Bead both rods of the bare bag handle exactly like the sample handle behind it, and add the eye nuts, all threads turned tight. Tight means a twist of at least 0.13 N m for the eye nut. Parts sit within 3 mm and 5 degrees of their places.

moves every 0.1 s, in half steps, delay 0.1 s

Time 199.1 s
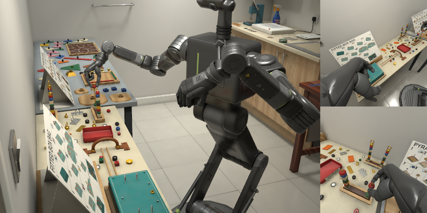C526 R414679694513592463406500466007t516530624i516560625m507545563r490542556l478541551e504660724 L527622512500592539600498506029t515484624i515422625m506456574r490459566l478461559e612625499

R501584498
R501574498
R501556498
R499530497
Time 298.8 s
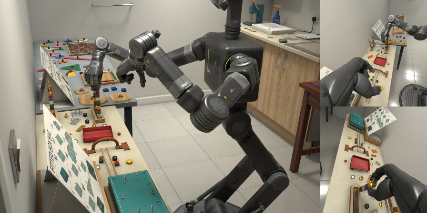C526 R424669669500600500476500403018t515530625i524564625m507563625r490540566l478539559e497650701 L480622560523592532584498446029t515484624i515422625m506456574r490459566l478461559e542625501

Rt500499500i500496501m500501500
R503498502500502500500i500496500
R502500501500506500500t500505499i500499500m499496499
R502500501500522500500t501510497i499498498m499494498r500500498l501501499
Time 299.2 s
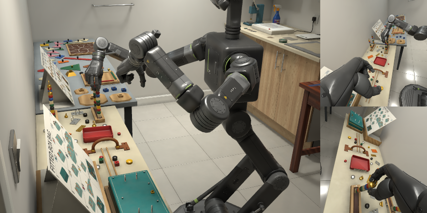C526 R424669669500600500475500403017t515530625i524561626m507564626r490540566l478539559e497650701 L480622560523592532584498446029t515484624i515422625m506456574r490459566l478461559e542625501

R501498503500542500500t501509498r500500497l501501497
R503498502500570500500t501508498i499497499
R503498502500592500500m500495498r500500497l500500498e536560498
R503498499500602500500t500508498m500494498r500500497l500500498
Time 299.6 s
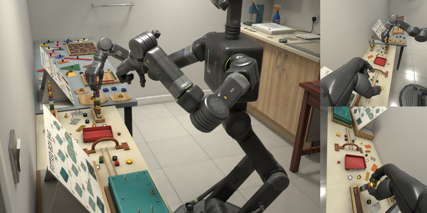C526 R424669669500600500450500414014t515532624i523562625m506562625r490540563l479540557e501656702 L480622560523592532584498446029t515484624i515422625m506456574r490459566l478461559e542625501

R503498499500606500500t500509498i500496499l500500498
R500498500500606500500t500511497m500493497r500500497l501501498
R500500500500606500500l501501498
R502498501500606500500i499496498r500501497l500501498
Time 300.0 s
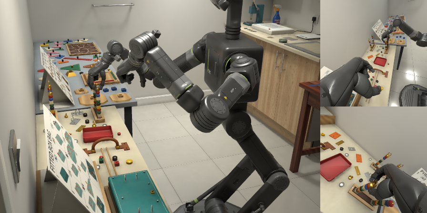C526 R424669669500600500406500467014t515533624i524561625m506562625r490540560l479540554e506666699 L480622560523592532584498446029t515484624i515422625m506456574r490459566l478461559e541625501

R502498501502606501500t501511497l500500498
R502498501502606501500e480484447
R499498502500608500500r500501498l500501498
R500498504500606500500
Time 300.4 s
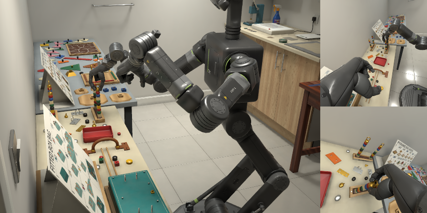C526 R424670668500600500407500537013t514533624i524560624m506562625r490541558l479541552e505666689 L480622560523592532584498446029t515484624i515422625m506456574r490459566l478461559e541625501

R501498503500604500500
R501496503502590501500t501510497i500498500m500494498r499502499e479464405
R501496503502570501500t501508498i500499500m500495499e489468399
R504498500501540498500t501509497i499498500m500494498
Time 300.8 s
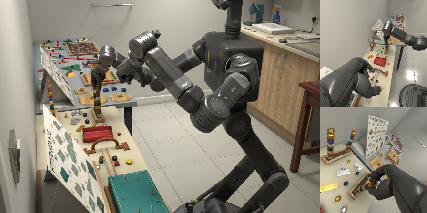C526 R424669669499600500458500591014t514533624i524561625m507562625r490543556l478542551e500658668 L480622560523592532584498446029t515484624i515422625m506456574r490459566l478461559e542625501

R503498502t501510497i499497499m499493497
Rt502511497i499496499m499492497
hold
hold
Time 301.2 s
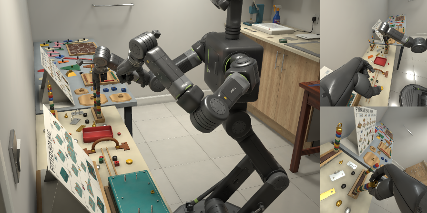C526 R424669668500600500469500595014t515533624i523561625m506562625r490543556l478542551e499657666 L480622560523592532584498446029t515484624i515422625m506456574r490459566l478461559e542625501

Rt500506499i500499500m500497499
Rt499500500i500501500m500501500
R501498503500498500500t500499500i500501500
R502498504500494500500t500499500i500502500m500502500
R502498504500478500500t500498500i500502500m500502500e505514524
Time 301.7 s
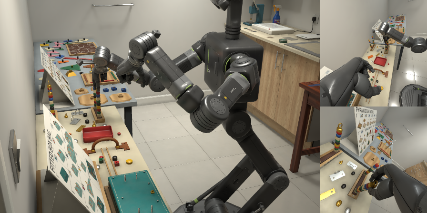C526 R424669668500600500468500595016t515531625i523562625m506563626r490543556l478542551e499657666 L480622560523592532584498446029t515484624i515422625m506456574r490459566l478461559e542625501

R502498504500458500500i500503500m500503500
R502498504500430500500t500495499i500504500m500504500r500498504l500499503e519538555
R502500504498408499500t500495499i500504500
R502498504500396500500t500497499r500498507l501498506e526540575
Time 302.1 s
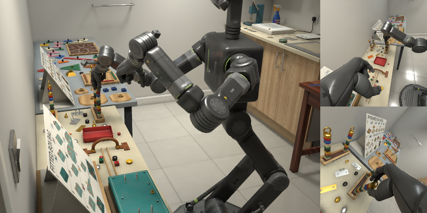C526 R424669669500600501438500578024t515527624i523566625m506567626r490542558l478541552e503664675 L480622560523592532584498446029t515484624i515422625m506456574r490459566l478461559e542625501

R502498504499394502500t500499500r500500504l500499503e521526588
R503498502497394501500r500500504
R502498504498394499500l500500502
R501498503498394499500r500500502
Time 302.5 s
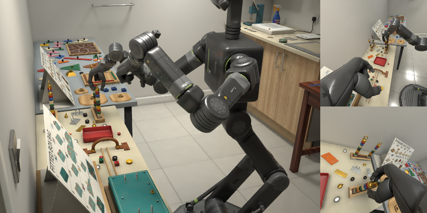C526 R424670669500600501402500518028t515525624i523567625m506568626r490541563l478540556e506668691 L480622560523592532584498446029t515484624i515422625m506456574r490459566l478461559e542625501

R501498503498392499500r500500502
R501498503497396501500l501500502
R501496503497394501500r500499501
R501496503497396501500
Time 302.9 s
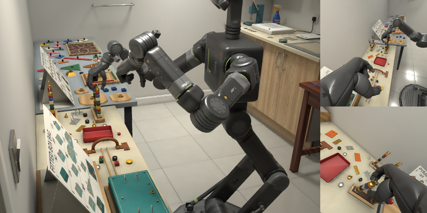C526 R424670669500600501411501455028t515525624i523568625m506568626r490541565l478540558e506665698 L480622560523592532584498446029t515484624i515422625m506456574r490459566l478461559e542625501

R501496503498398499500l500499501
R502498501498410499500
R502496501497428501500
R502498501499458502500
